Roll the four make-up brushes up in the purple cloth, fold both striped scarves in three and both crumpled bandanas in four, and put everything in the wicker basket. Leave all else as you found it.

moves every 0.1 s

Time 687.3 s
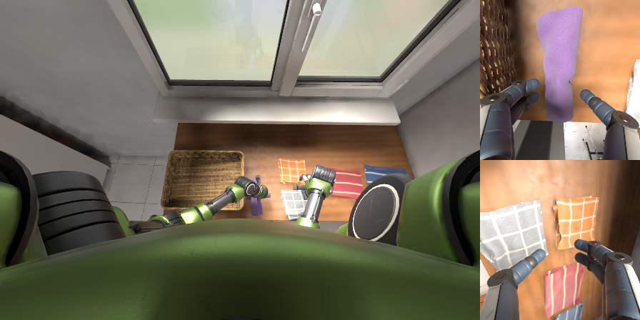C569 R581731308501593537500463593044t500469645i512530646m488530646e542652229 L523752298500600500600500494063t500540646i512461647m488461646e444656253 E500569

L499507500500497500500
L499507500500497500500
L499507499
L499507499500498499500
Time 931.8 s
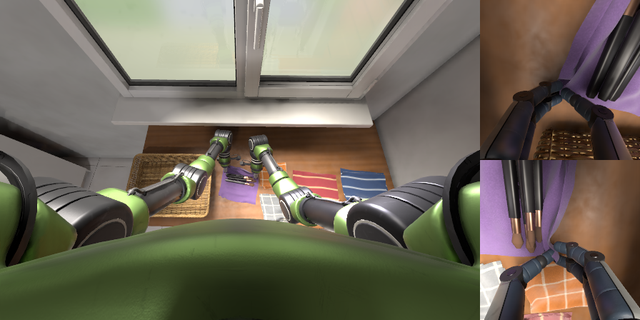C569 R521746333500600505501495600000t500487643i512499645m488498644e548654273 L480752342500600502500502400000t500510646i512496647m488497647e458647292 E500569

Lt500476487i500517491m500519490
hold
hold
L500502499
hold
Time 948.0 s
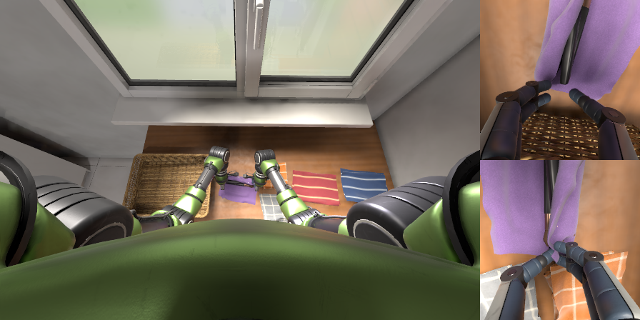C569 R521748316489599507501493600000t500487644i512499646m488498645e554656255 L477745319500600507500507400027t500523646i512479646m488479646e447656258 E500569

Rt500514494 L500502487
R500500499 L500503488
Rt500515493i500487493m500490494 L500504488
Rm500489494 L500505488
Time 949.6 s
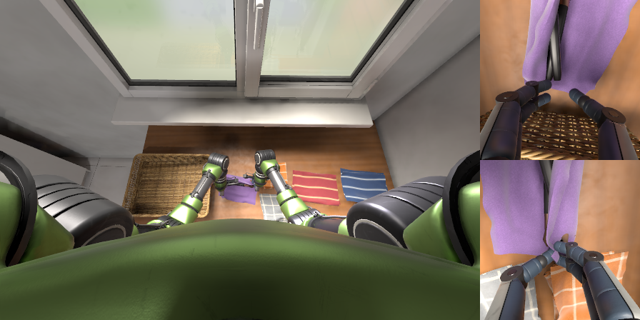C569 R522748316488599507501493600000t500487644i512499646m488497645e554656256 L477743312500600510500510400027t500523646i512479646m488479646e443656250 E500569

L502487513
L504490523502500500500
L505493529
L505496530
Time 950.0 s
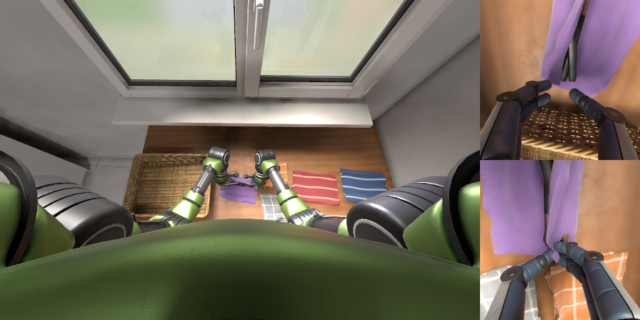C569 R522748317488599507501493600000t500487644i512499646m488497645e554656256 L478740320500599512500512401027t500523646i512479646m488479646e445656254 E500569

L507497528
L509499525499500500500
L510502522498500500500
L509503517498500500500
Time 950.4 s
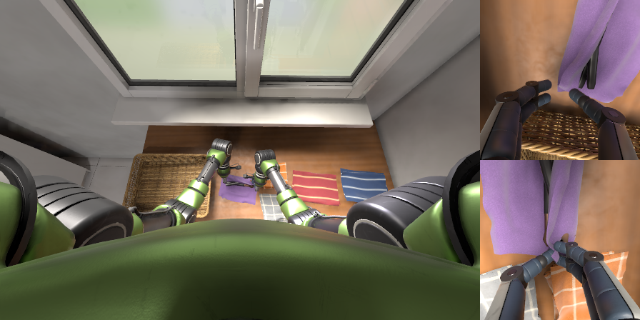C569 R522748316488599507501493600000t500487644i512499646m488497645e554656255 L481740328500599510500510401027t500523646i512479646m488479646e449656263 E500569

L508503512498500500500
L505501507
hold
hold
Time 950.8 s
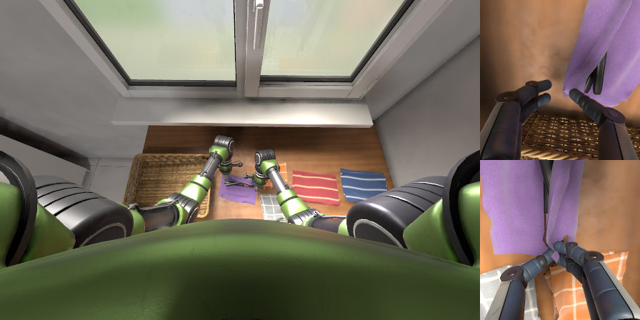C569 R521748316488599507501493600000t500487644i512499646m488497645e554656255 L483741331500600509500509400027t500523646i512479646m488479646e451655268 E500569

hold
L500500499
hold
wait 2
R500499499501500501500 L500499498t500503500i500497500m500497500
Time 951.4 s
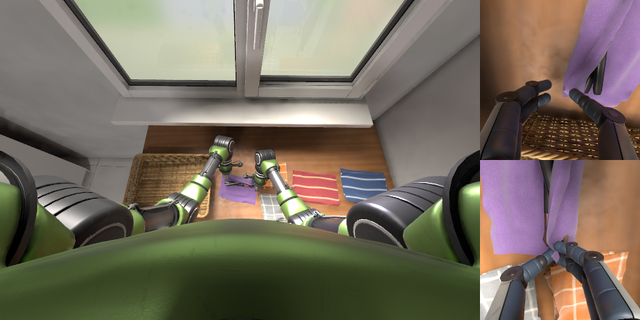C569 R522748316488599507501493600000t500487644i512499646m488497645e554656255 L483741331500600509500509400027t500523646i512479646m488479646e451655268 E500569

R500499499501500502500 L500499497t500511500i500488500m500489500
R500500499500500503500 L500499495t500519500i500481500m500481500
R500500499500500504500 L500500494t500524500i500476500m500475500
R501500500500500504500 L500500492i500482500
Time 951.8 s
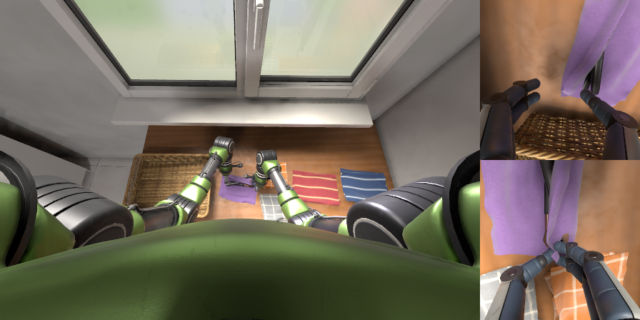C569 R521748316485599507502493600000t500487644i512499646m488497645e554656255 L483741330500600509500509400061t500540646i512462647m488462647e451655267 E500569

R501499499500500504500 L499500492m500489500
R500499499500500504500 L499500492
R500499499500500504500 L500500492
L500500492
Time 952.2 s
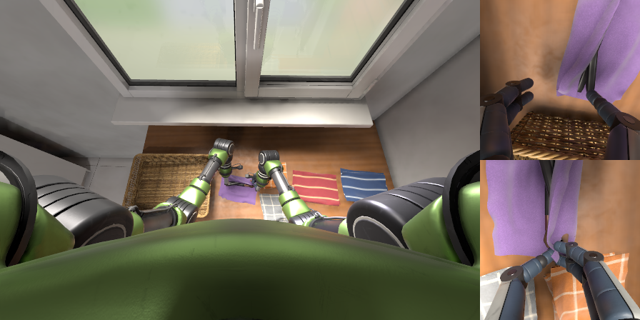C569 R522747316480598507502493600000t500487644i512499646m488497645e555656254 L483741327500600509500509400081t500550646i512452647m488451647e450655265 E500569

R500500499500500503500 L500500492499500500500
R500500499500500503500 L500501492
R500500499500500503500 L500502492
R501500499500500503500 L500502492499500500500
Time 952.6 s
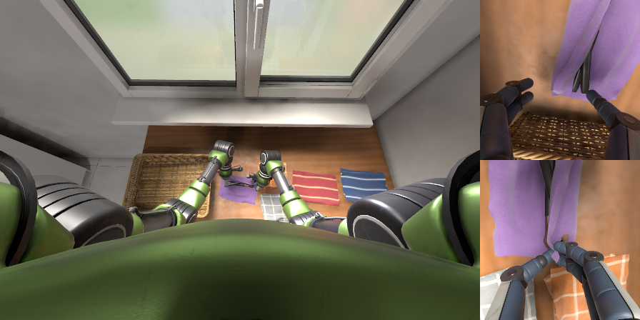C569 R521748316477597507502493600000t500487644i512499646m488497645e555656254 L483742325500600508500508400082t500550646i512452647m488451647e449656264 E500569

R501500499500500503500 L500502492
R500500499500500503500 L501502492499500500500
L501502493
R500499499500500502500 L500502494
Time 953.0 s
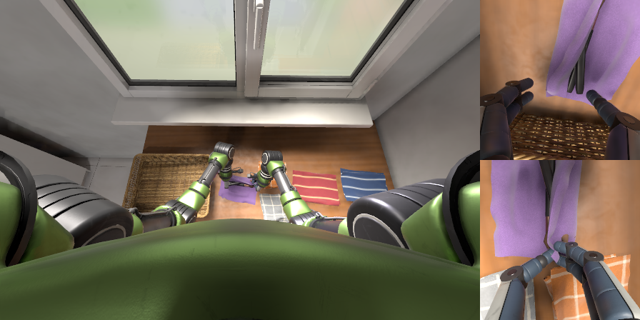C569 R522748316474596507502493600000t500487644i512499646m488497645e555656254 L483742323500600507500507400082t500550646i512452647m488451647e449656262 E500569

L500502495
L500502497499500500500
R500500499501500501500 L500504498
L500507499498500500500
